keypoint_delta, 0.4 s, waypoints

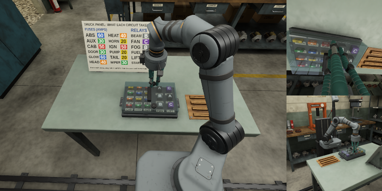R 56 561 497, 0 100 0, 62 0 79, 24. Base. Head 2 54. Camera 646, 0 81 59, 100 0 0

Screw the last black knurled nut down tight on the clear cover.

R499500500492500535508500465 E499500
